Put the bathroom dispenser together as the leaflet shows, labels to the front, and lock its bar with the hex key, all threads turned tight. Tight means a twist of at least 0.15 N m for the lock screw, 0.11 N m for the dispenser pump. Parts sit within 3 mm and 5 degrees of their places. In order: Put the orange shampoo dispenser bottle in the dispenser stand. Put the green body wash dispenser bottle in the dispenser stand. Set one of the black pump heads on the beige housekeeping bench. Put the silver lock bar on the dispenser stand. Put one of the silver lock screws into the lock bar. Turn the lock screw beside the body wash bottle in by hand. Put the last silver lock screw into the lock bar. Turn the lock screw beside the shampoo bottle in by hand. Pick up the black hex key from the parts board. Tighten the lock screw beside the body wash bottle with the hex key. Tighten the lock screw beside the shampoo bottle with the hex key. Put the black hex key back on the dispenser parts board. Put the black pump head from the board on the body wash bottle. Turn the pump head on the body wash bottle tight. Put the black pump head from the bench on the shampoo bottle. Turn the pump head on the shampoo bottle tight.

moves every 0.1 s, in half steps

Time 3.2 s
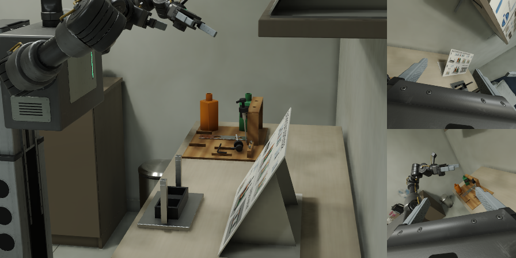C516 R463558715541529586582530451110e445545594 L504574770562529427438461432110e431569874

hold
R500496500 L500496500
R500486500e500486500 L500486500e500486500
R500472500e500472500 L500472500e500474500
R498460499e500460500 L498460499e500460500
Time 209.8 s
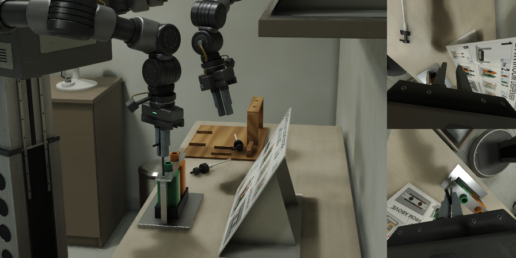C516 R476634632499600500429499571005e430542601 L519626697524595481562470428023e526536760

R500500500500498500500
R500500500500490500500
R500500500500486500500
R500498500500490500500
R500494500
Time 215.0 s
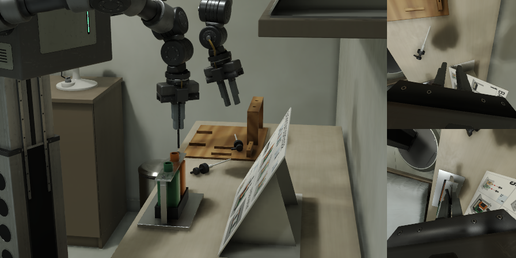C516 R484631679500600500593500538004e447530640 L525626727527596489582471450023e523537788

R499510502502462501500
R497510501502466501500
R498510499500468500500
R498510499500478500500
R499508497
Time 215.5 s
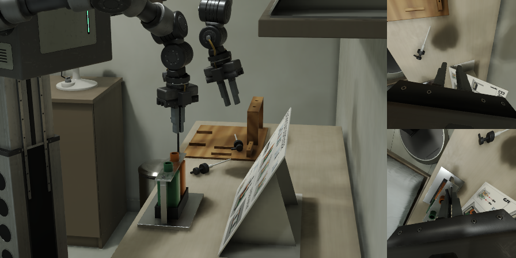C516 R484633679499600501580500560004e447530642 L525626727527596489582471450023e523537788

R500508500
R500510500
hold
R500500500
hold
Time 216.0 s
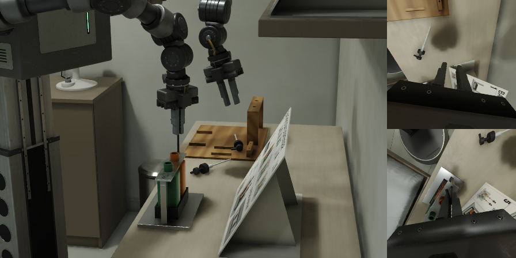C516 R484634679499600501580500560004e447531642 L525626727527596489582471450023e523537788

hold
hold
hold
hold
R500500500501522498500
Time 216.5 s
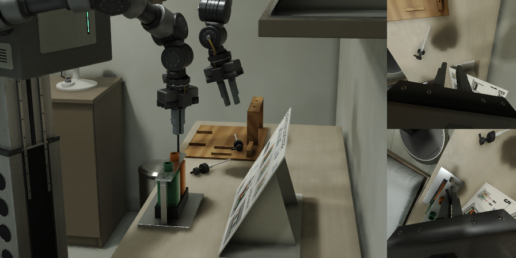C516 R484634679499600501581500559004e447531642 L525626727527596489582471450023e523537788

R500500500500548500500e501530479
R501500498500580500500
R501502498500602500500
R501502498500614500500
R501502498499614502500
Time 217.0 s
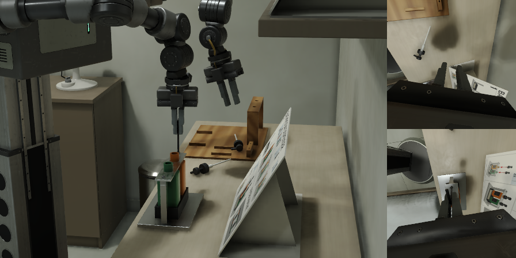C516 R484634679500600501599500484004e447538638 L525626727527596489582471450023e523537788

R501502498499618502500e500526487
R501502498499616502500
R501502498499616502500e499516496
R501502498500616500500e499502496
R501502498498618499500
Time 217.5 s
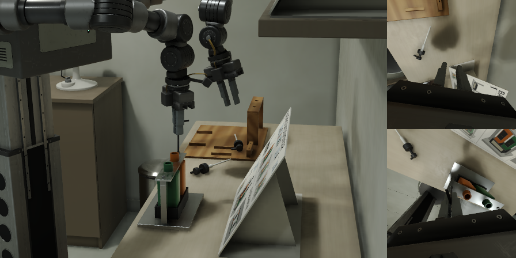C516 R484634679500600502538502408004e447543636 L525626727527596489582471450023e523537788

R501502498497618501500e501500498
R501502498499618502500e499494502
R501502498499612502500
R501502498497592501500e501508496
R501502498499572502500e501502498
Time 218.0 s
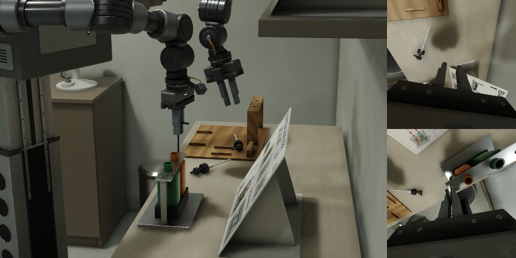C516 R484634679499600501449501414004e447544635 L525626727527596489582471450023e523537788

R499502497500554500500e499490502
R499502497498542499500
R499502497498536499500
R501502498499536502500
R501502498499538502500e501500503
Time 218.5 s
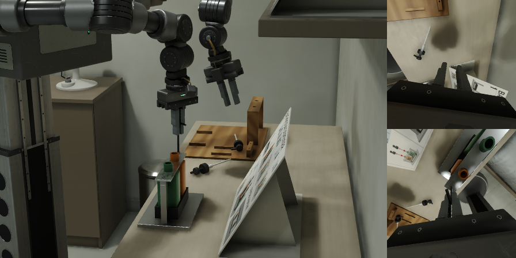C516 R484634679499600502422501438004e447544635 L525626728527596489582471450023e523537788

R499502497499538502500e501490503
R499502497498536499500
R499502497498536499500
R499502497499536502500
R499502497499536502500e501496504
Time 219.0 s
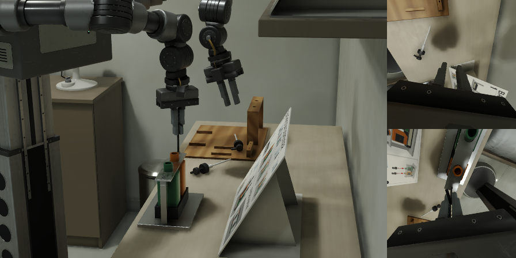C516 R484634679500600502406500466004e447544635 L525626728527596489582471450023e523537788

R499502497499538502500
R499502497497538501500e501494503
R499502497499538502500
R499502497499536502500
R499502497500528500500
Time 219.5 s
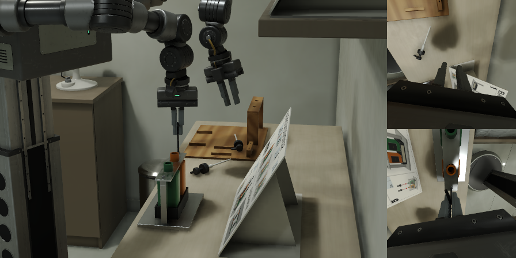C516 R484634679500600501400500497005e447543635 L525626728527596489582471450023e523537788

R499502497500520500500
R501502498500514500500
R501502498499514502500
R501502498500514500500e501496504
R500500500500498500500e500500500
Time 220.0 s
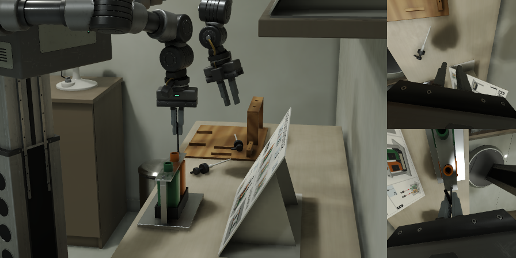C516 R484634679499600501400499508005e447544635 L525626728527596489582471450023e523537788

hold
hold
hold
hold
R500500500500498500500
R501500498500486500500
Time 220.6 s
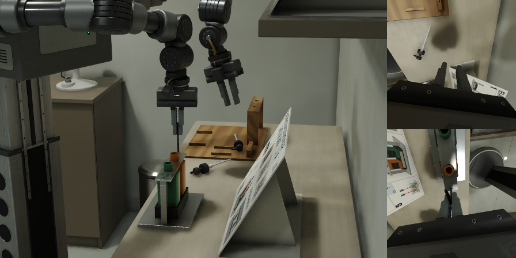C516 R484634679499600501400499503005e447544635 L525626727527596489582471450023e523537788

R501500498500474500500
R500498500501478498500
R498496499
R498492499500498500500
R500488500
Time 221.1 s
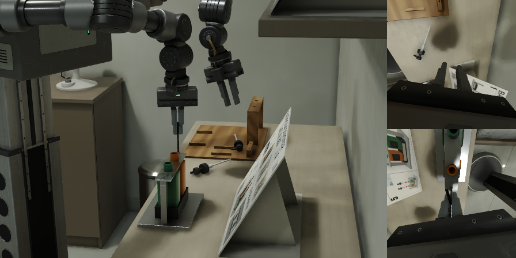C516 R484634679500600502400500490004e447543635 L525626727527596489582471450023e523537788

hold
R500496500
hold
hold
R496492499503498497500 L494496487496502505500
R491484495508498494500 L485492469492506512500
